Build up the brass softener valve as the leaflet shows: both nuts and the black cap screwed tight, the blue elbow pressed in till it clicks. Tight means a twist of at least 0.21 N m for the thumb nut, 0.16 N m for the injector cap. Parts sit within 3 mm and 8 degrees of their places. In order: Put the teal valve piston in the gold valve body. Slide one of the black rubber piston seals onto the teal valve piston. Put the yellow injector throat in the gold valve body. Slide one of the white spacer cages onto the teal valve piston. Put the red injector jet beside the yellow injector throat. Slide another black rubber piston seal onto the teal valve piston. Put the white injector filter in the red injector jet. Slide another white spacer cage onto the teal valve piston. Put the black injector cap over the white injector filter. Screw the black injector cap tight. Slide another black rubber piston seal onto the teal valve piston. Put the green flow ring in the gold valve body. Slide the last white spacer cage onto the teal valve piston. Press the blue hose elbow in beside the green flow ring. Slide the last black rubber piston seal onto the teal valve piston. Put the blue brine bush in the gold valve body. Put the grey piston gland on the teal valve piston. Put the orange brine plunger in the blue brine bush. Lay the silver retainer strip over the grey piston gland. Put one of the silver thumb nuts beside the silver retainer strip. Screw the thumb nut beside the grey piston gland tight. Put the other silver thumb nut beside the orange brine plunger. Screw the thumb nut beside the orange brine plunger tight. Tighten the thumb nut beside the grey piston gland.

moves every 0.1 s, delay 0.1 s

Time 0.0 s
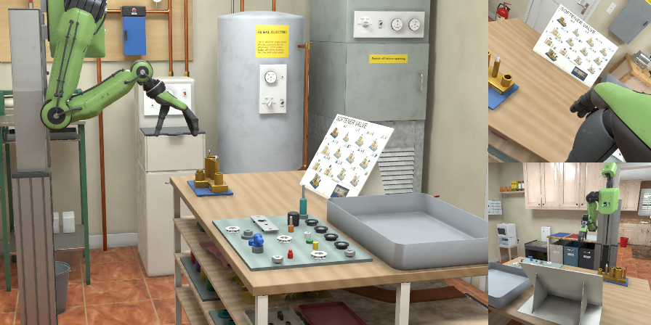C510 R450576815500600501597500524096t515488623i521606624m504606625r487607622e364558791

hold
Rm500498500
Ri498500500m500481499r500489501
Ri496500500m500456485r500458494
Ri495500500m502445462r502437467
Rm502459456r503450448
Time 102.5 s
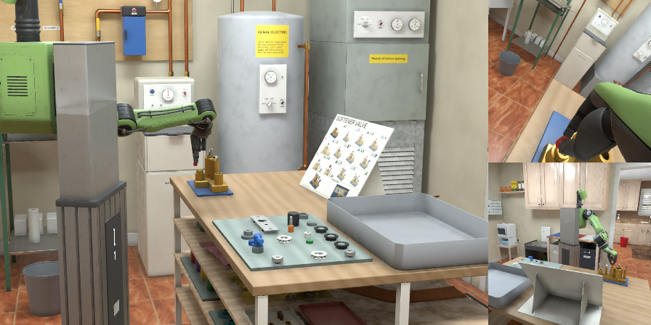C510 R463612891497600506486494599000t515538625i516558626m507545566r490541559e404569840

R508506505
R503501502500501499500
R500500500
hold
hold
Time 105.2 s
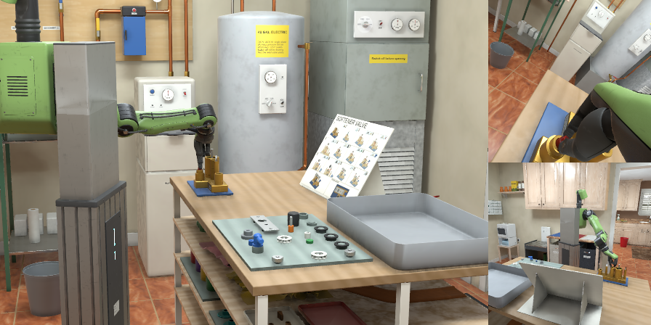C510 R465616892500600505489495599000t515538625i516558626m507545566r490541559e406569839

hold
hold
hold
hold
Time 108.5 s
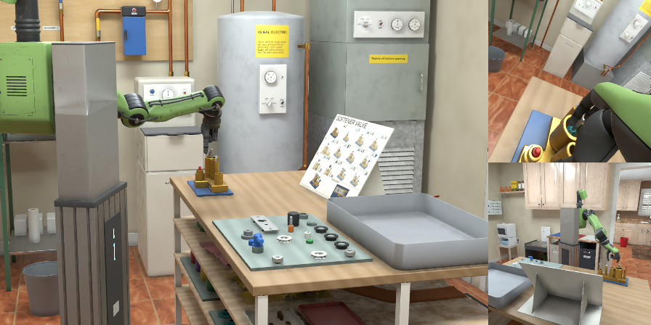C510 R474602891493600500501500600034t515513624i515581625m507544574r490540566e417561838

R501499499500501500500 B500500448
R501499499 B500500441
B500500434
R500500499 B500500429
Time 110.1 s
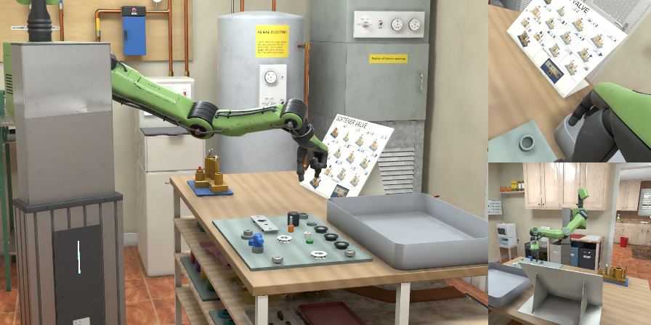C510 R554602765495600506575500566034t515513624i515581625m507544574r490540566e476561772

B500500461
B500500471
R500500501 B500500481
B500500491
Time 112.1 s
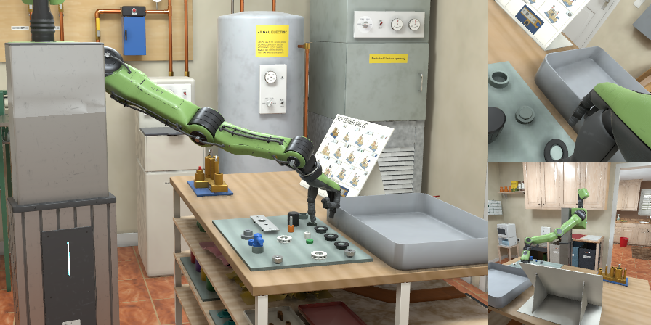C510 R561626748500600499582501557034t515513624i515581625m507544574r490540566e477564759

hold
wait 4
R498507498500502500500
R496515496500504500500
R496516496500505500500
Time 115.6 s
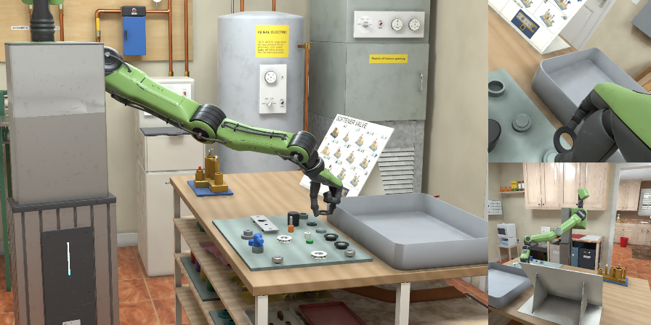C510 R563618753495600503583503556022t515521624i515572625m507544569r490540561e481557759

R511459534502501507500
R509460536501501507500
R506461536501501506500
R505462537500502506500
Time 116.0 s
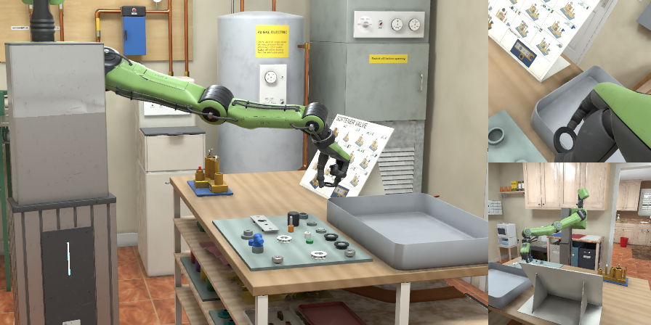C510 R567601767484599505583510555022t515521624i515572625m507544569r490540561e486544763

R503463539499502505500
R501463540499502505500
R499464540498503505500
R498465541498503504500
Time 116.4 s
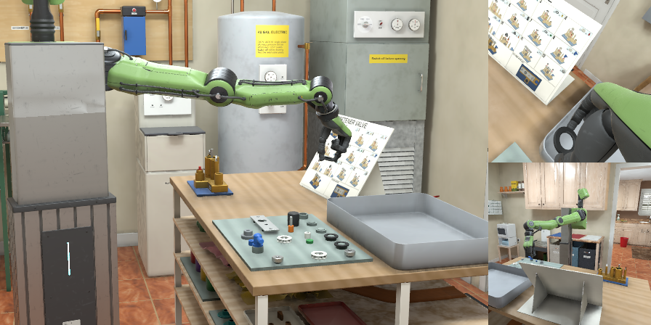C510 R568587782478597505584517552022t515521624i515572625m507544569r490540561e488535769

R496466541497503503500
R495467542497504503500
R493468543496504502500
R491470544496504502500
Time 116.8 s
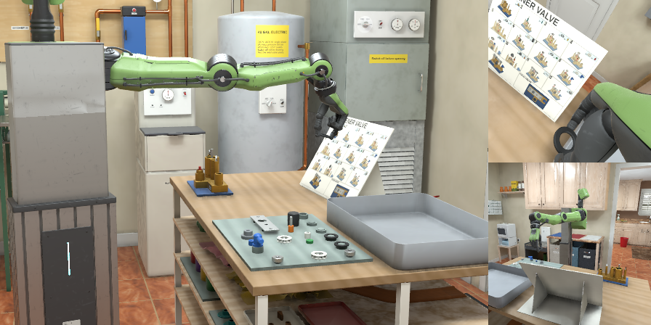C510 R566571802472596501585524546022t515521624i515572625m507544569r490540561e488523782

R488474546495505502500
R486478547495505501500
R484482548494505501500
R481486548494505501500
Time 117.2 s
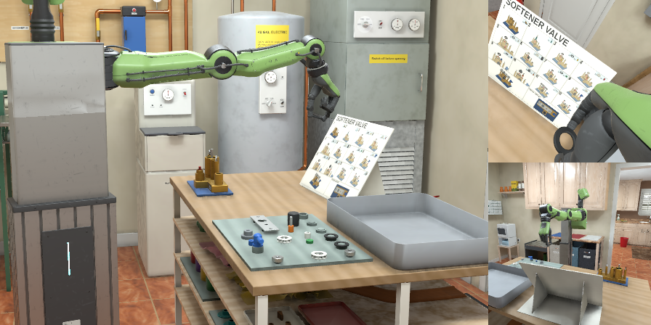C510 R561560821470595496588529538022t515521624i515572625m507544569r490540561e485518795

R479491549494505500500
R477496549494505500500t501505500m500500499r500501499
R475500548493506499500
R473502547494506498500
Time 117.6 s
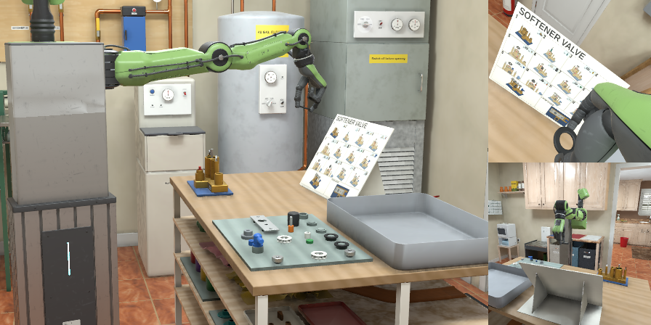C510 R552557842469595489590532528022t515521624i515572625m507544569r490541561e480516809

R472504546494506498500
R470506545495506497500
R469507544495505496500
R468509542496505496500
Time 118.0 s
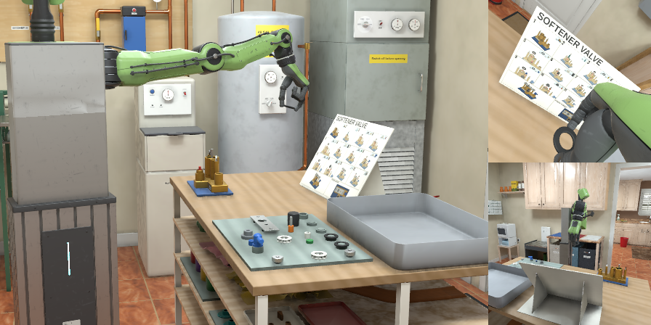C510 R540559861472595484594531517022t515521625i515572625m507544568r490541560e473520821

R467511540497505495500
R465514539498505495500
R464516537498505495500
R463518535499505494500
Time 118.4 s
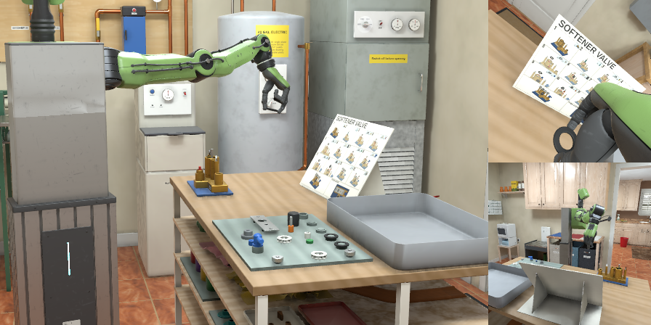C510 R528564877477595481596525509022t515521625i515572625m507544568r490541560e467525829

R462519532500505494500
R461521530501504494500
R460523528502504494500
R460525526503504494500
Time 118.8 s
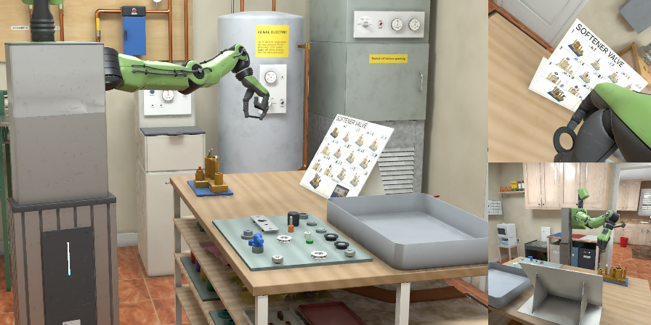C510 R510574893486597482599515502022t515521625i515572625m507544568r490541560e457538837

R459526523503503494500
R458527520504503495500
R459528517505503495500
R461528514506502496500
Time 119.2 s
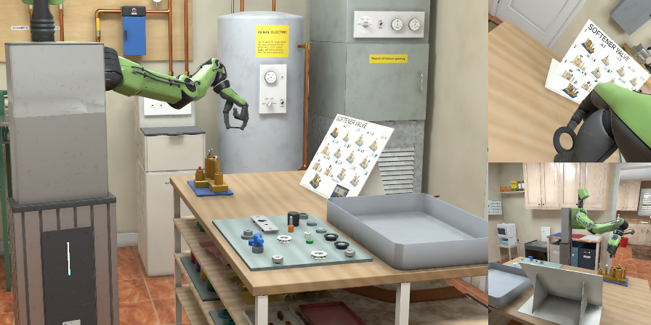C510 R493585902493599488600506497022t515521625i515572625m507544568r490541560e450551838

R463527510506502497500
R470522507505501498500
R478516504504501498500
R484513503504501499500
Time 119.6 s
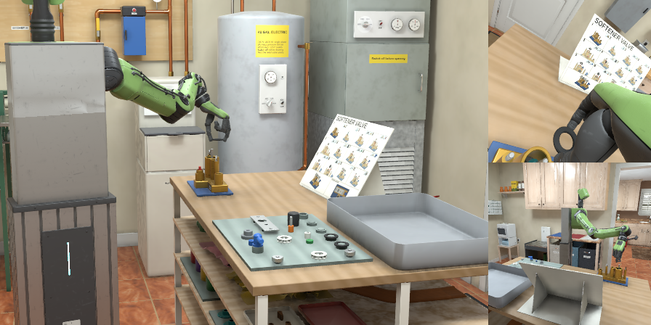C510 R479596907498600496600501495022t515521625i515572625m507544568r490541560e446560836

R487513502503500500500
R492516501
R497518500
R499519500
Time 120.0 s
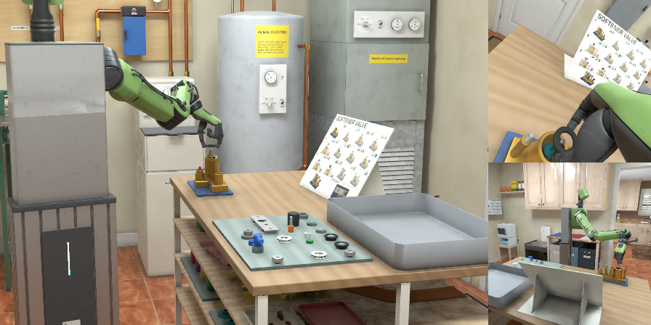C510 R474602907499600499600501495022t515521625i515572625m507544568r490541560e444564835

R500517500
R500510500500499500500
hold
R500500500
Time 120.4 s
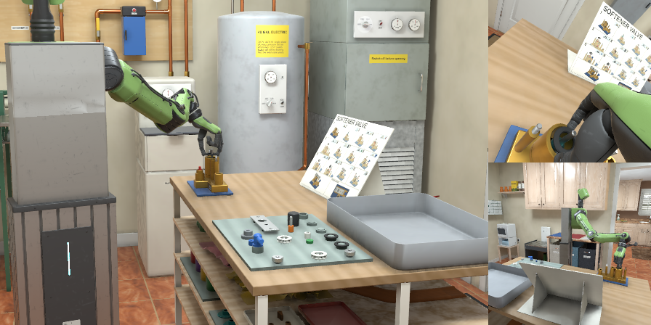C510 R474608907499600499600501495022t515521625i515572625m507544568r490541560e443565835

hold
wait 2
R502500500
R504500500
hold
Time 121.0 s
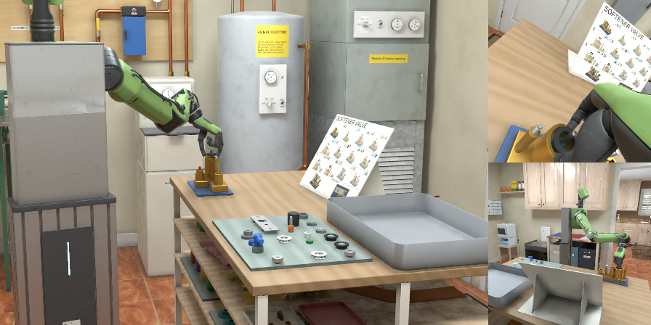C510 R475608908499600499600501495022t515521625i515572625m507544568r490541560e443565835

hold
R500499499
hold
Rt500504499i500497500
Rt500501500i500499500
Rt500499500i500501500
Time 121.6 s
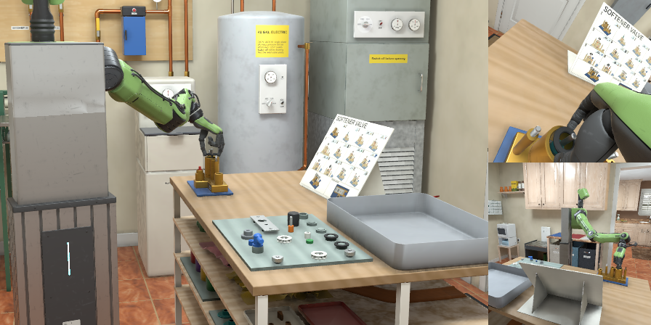C510 R476608907499600499600501495022t515521625i515572625m507544568r490541560e444565835

Rt500497500i500502500
Rt500496500i500503500
Rt500497500
Rm500500503r500499502
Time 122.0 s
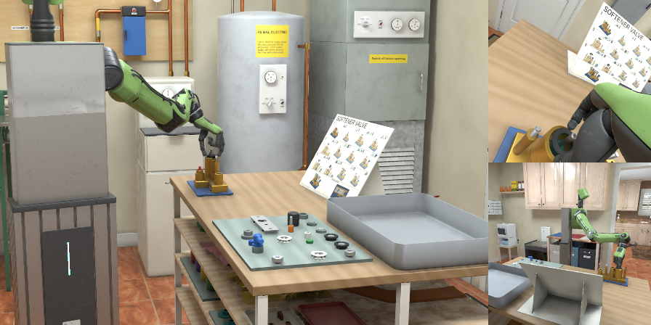C510 R476608907499600499600501495027t515518625i515575625m507544568r490541560e444565835

Rm500500504r500499504
Rt500501500m500500505r500499504
Rr500500503
Rr500500502
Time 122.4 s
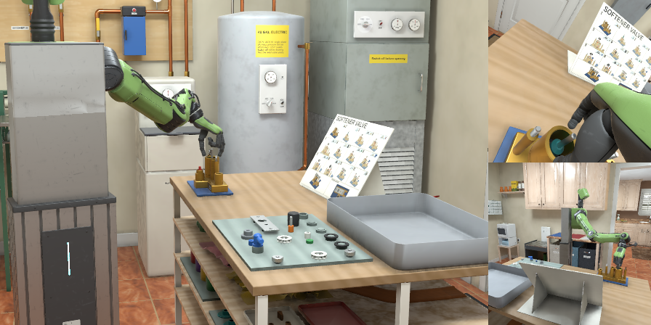C510 R476608907499600499600501495028t515517625i515576625m507544572r490540564e444565835

hold
Rr500500501
R500499500
R500493500500501500500
R501485500t500505500i501495500
R508477500499500501500t500506500
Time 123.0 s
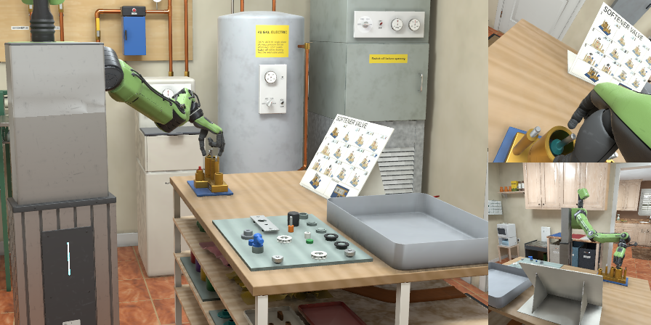C510 R476606907499600499600501495027t515518625i515576625m507544574r490540566e444564835

R518472499497499502500t500506500i500495500
R529469496495499503500t500504499i500497499
R536469493494498503500t500505499i500495499m500500498r500500498
R540470490494497504500t500502500i500498500m499500501r500499500
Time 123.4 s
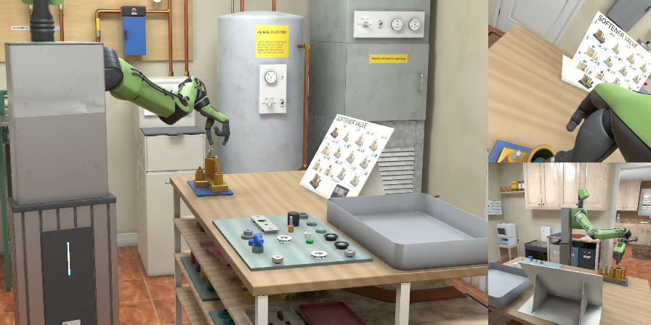C510 R485594906496600493600504496017t515525624i515569625m507544574r490540566e448554838

R541472486495496505500t500503500i500497500m500500499r500500498
R540473483496496505500t500499500i500502500m500500502r500500501
R539474481497496505500t500498500i500501500m500500501
R539476478497496505500
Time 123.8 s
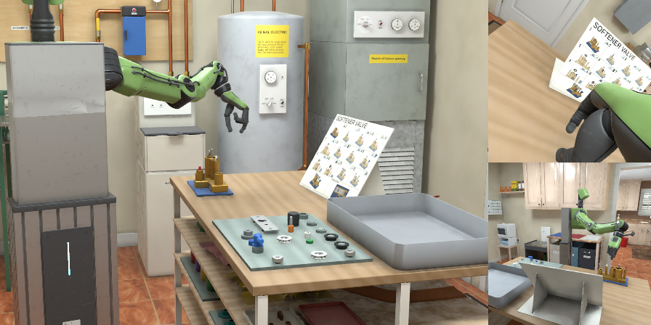C510 R500584901490599486599510500013t515527624i515567625m507544573r490540565e452544839

R538477475498495505500
R538477473499495505500
R537478471500495505500
R535480469500495505500
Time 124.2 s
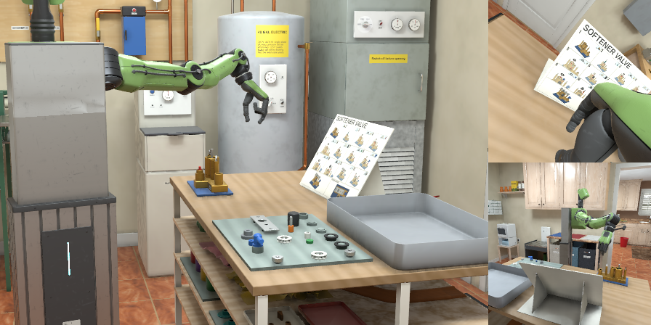C510 R516574890483597482598518506016t515525624i515569625m506544574r490540566e460533835

R534482467501494505500
R533483466502494505500
R532484464503494504500
R531485462503494504500
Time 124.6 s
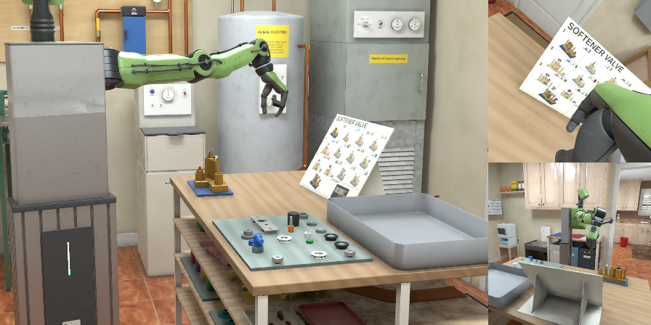C510 R530566876477596482595526515016t515525624i515569625m506544574r490540566e467524828

R530486460503494504500
R528488461504494503500
R525489463504494502500
R519492469504495501500
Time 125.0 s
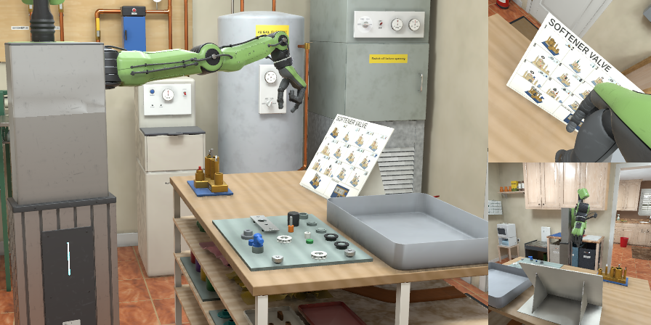C510 R543560860473595485592530525016t515525624i515569625m506544574r490540566e475518818

R514494477503496501500
R507497487
hold
hold
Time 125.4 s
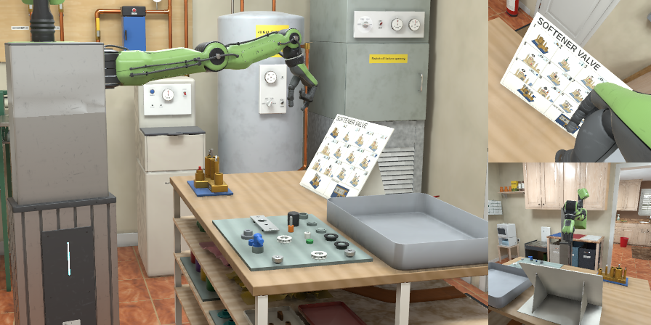C510 R550558849472595488590530532016t515525624i515569625m506544574r490540566e479516811

hold
hold
hold
B500500495
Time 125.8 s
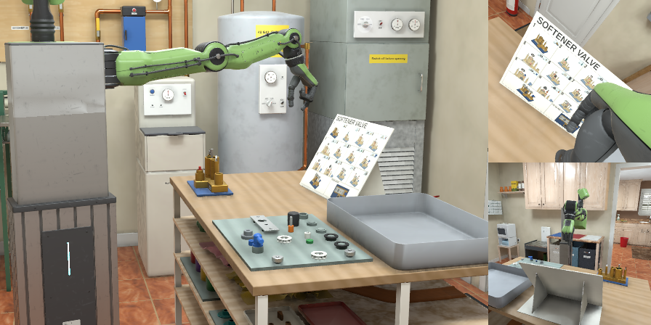C510 R549558850472595487590530532016t515525624i515569625m506544574r490540566e479517811

B500500482
B500500468
R502500497 B500500465
B500500476
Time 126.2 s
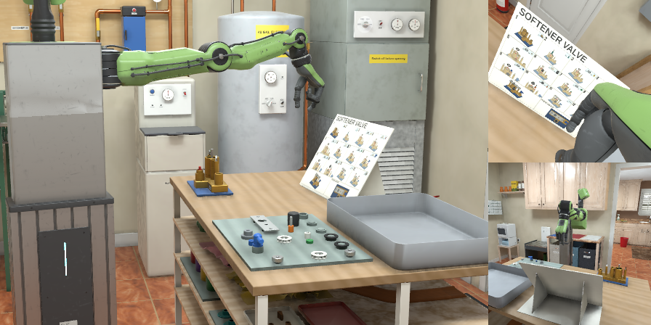C510 R556558839472595489592530526016t515525624i515569625m506544574r490540566e482517806

hold
R497499504
hold
hold
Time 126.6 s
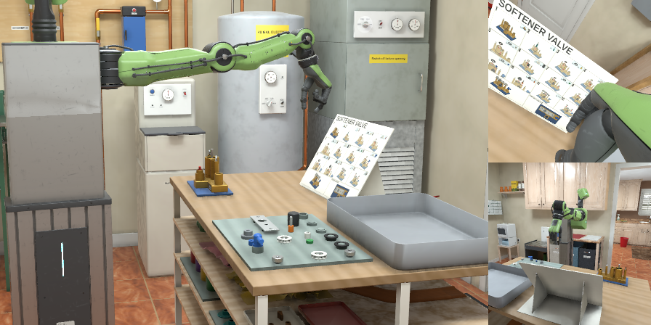C510 R558558834471595490592530523016t515525624i515569625m506544574r490540566e485517801

hold
hold
hold
hold
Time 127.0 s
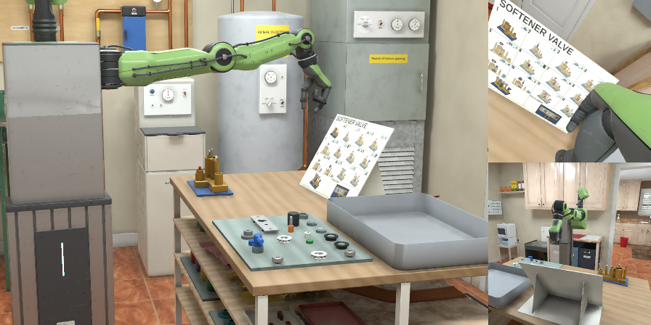C510 R559558833471595490592530523016t515525624i515569625m506544574r490540566e485517801

R505499489502498500500
R511498476503496500500
R515499463505495500500
R516502456506494500500
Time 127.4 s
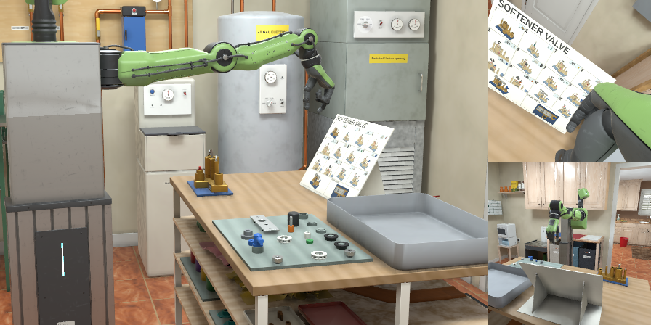C510 R562557825472596492591529529016t515525624i515569625m506544574r490540566e487516795

R515507452507493500500
R513512452507493500500
R511518453506493500500
R508522454505493499500
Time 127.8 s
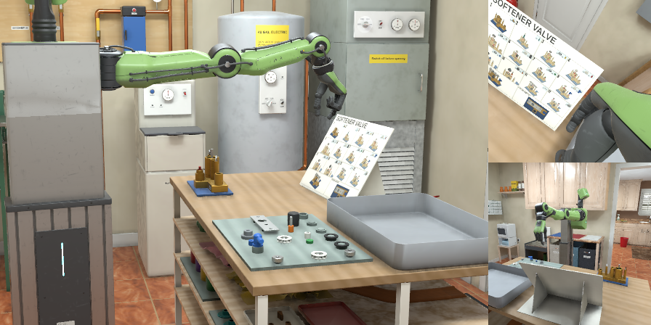C510 R568562805472596499587526541016t515525624i515569625m506544574r490540566e491520782

R506525455505494499500
R504527456505494498500
R502528457505494498500
R500529457504495497500
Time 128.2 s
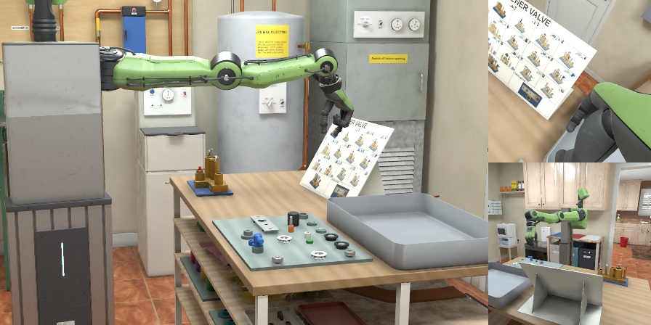C510 R570574786474597504584520551016t515525624i515569625m506544574r490540566e492527770

R498530458504495497500
R496530458504495496500
R494531459503495495500
R492532460502496495500
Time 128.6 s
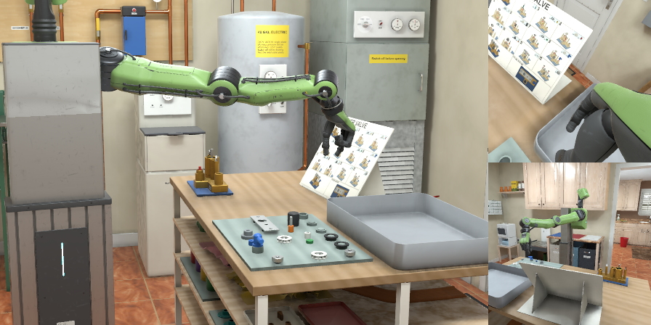C510 R569587768480598508581512558016t515525624i515569625m506544574r490540566e490538761

R490533462502496495500
R487533463501497494500
R485534464501497494500e489531491
R483535466500497494500
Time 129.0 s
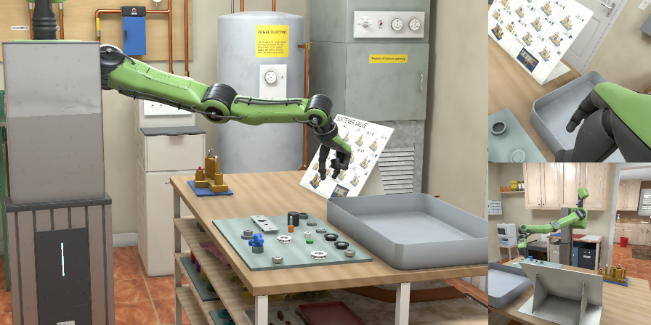C510 R564601752488599509578504562016t515525624i515569625m506544574r490540566e486550755

R481536467499497494500
R480533469498498493500
R477535471497498493500
R477533475496499494500
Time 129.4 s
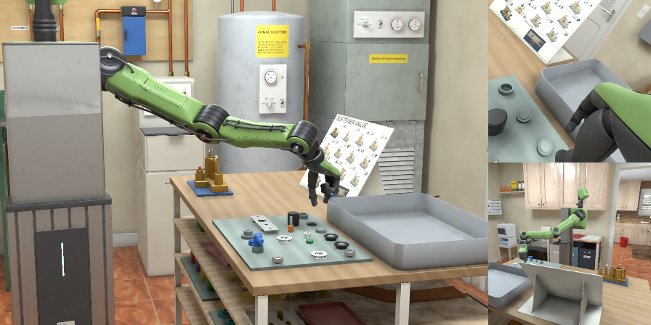C510 R557615740496600507576498564016t515525624i515569625m506544574r490540566e481561755

R480526480496499496500
R485519486497499497500
R492510493498500498500
R497504497
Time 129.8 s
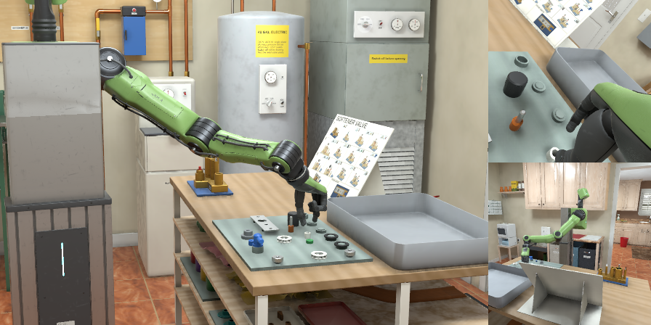C510 R549625733503600502575496566016t515525624i515569625m506544574r490540566e476572757

hold
hold
R500507499500503500500
R500515499500505500500
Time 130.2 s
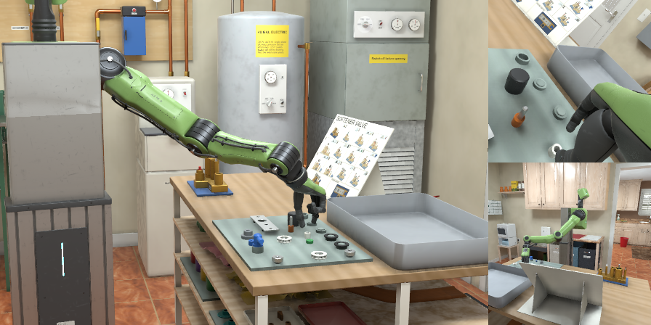C510 R549627732503600502577496564016t515525624i515569625m506544574r490540566e475572757

R499516499500506500500
R500512499500505500500
R500508499500503500500
R500506500500502500500
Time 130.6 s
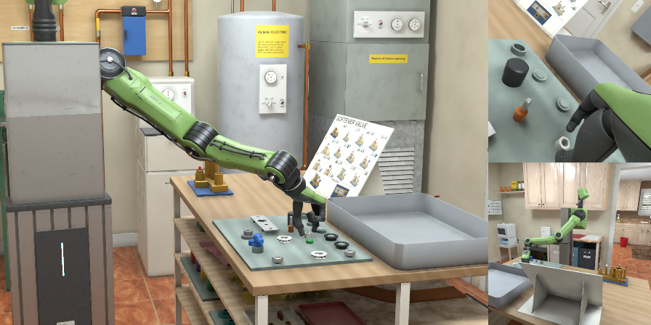C510 R549632732503600502581497559016t515525624i515569625m506544574r490540566e474574757

R499504500
R500502500500501500500
hold
Rt500504500i500497500
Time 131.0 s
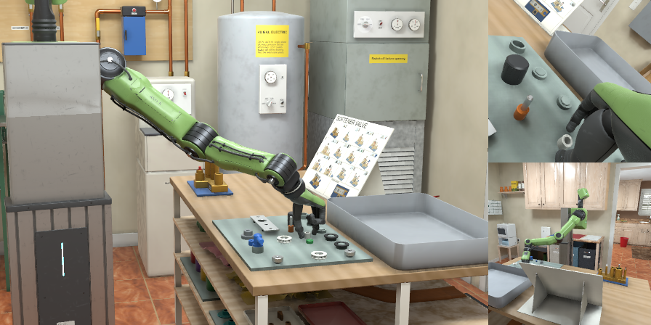C510 R549633732503600502582497558016t515525624i515569625m506544574r490540566e474575757

Rt500505500
Ri500497500
Rt500504500i500496500
Rt500504500
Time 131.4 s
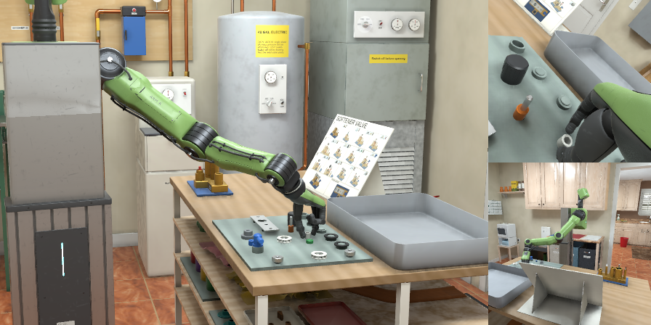C510 R549633732503600502582497558009t516530624i516565625m506544574r490540566e474575757

Ri500496500
Rt500504500i500496500
Rt499504500i500496500
Rt500502499i500498499
Rt500505498i500495498m500500497r500501498
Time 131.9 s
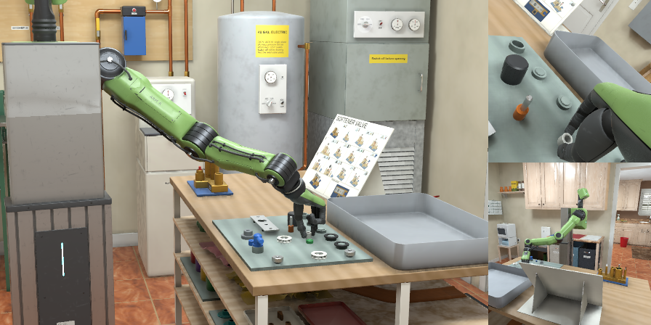C510 R549633732503600502582497558005t515533625i515562626m506544574r490540566e474575757

Rr500500497
Rt501506499i501494499m500500497r500500497
Rm500500497r500500497
Rm500500497r500500497
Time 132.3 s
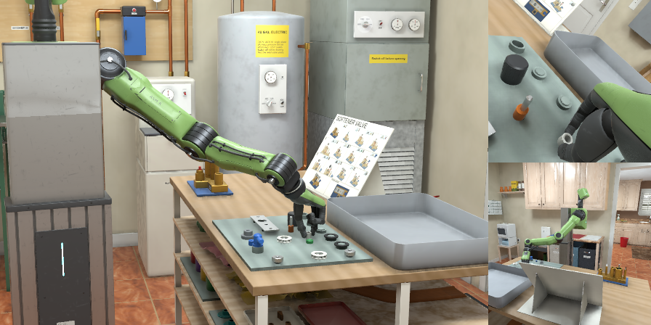C510 R549633732503600502582497558004t515533624i516561625m506544571r490540562e474575757

Rt500506498m500500497
R499498500m500500497r500501498
R499493500500498500500
R499487499500496500500
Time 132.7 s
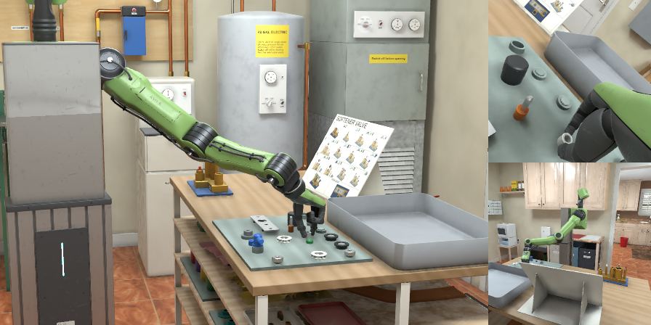C510 R549633732503600502581497558004t515534624i516561626m507544567r490541560e474575758

R498478496500495500500
R495471493500496499500t500504499i500496499
R492466492501496499500m500500501
R489465491501497500500t501504499r500500501
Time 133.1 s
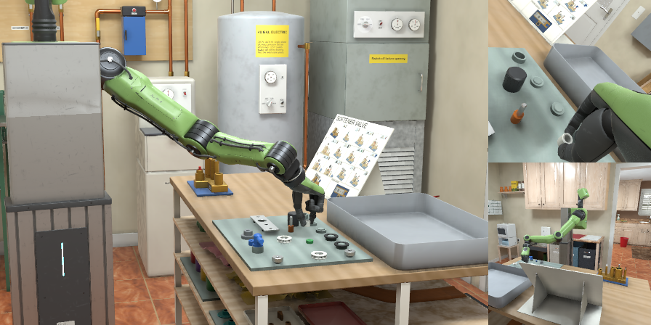C510 R547621729504600502577495564004t515533624i515562626m507544567r490542559e475572758

R490469492500497500500
R493477494500498500500
R496487498
hold
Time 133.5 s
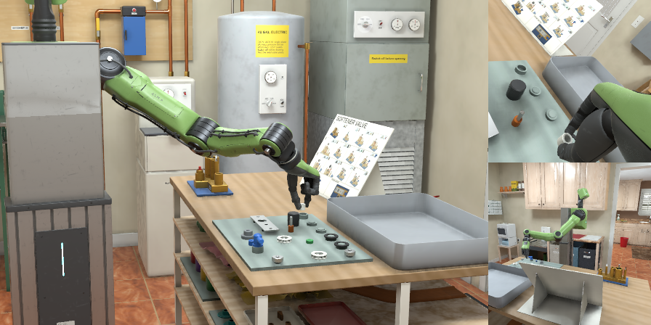C510 R544611727504600503575495566004t516533624i515562626m507544567r490542560e477571758

hold
R500500500
hold
B500500505
B500500513
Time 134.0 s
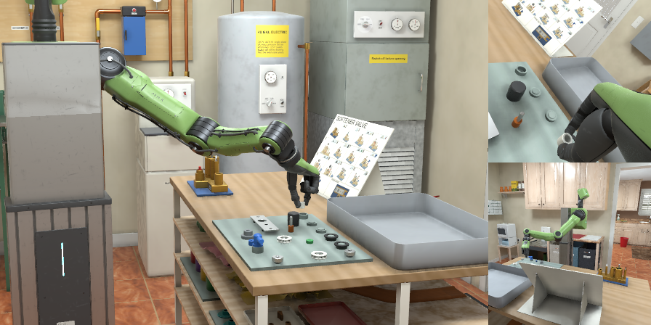C510 R544611727504600503575495566004t516533624i515562626m507544567r490542560e476571758

B500500523
R500500501 B500500532
B500500541
R500500501 B500500550
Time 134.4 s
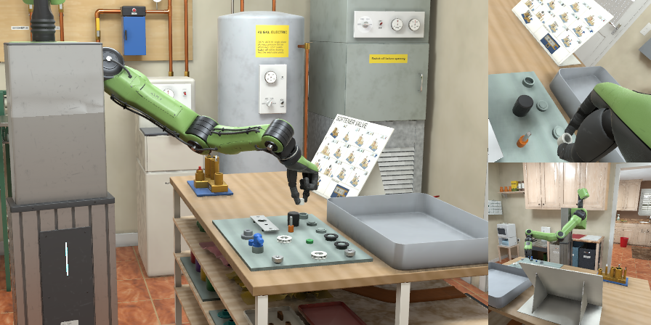C510 R544611743504600503569495572004t516533624i515562626m507544567r490542560e474571767

B500500557
R499499501500499500500 B500500564
R499499501 B500500569
B500500574
